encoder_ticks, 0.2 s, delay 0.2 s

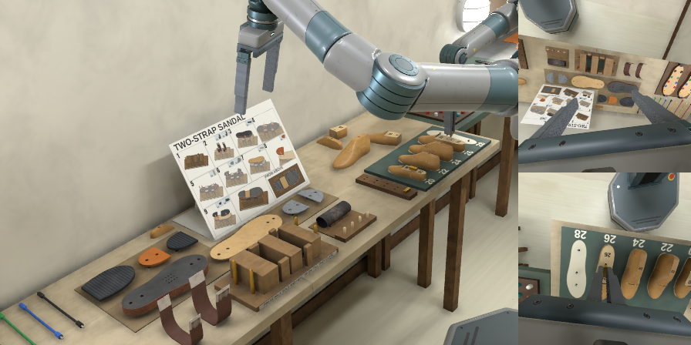R joints 68 78 -95 137 -113 76 -100, 362 -379 65, -1 0 -100, 30 95 0, 9. L joints 115 60 -84 82 -85 108 -157, 624 500 490, 20 0 -98, 0 100 0, 128. Torso joints 748. Base. Camera -21 1701 1001, 42 -78 -46, -89 -44 -8
2819,2932,965,3603,759,2907,907,9,3360,2730,1087,2976,1076,3277,259,128,748,0,0,2048

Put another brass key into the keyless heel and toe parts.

2811,2927,962,3600,748,2902,911,0,3360,2730,1087,2977,1076,3277,259,128,748,0,0,2048
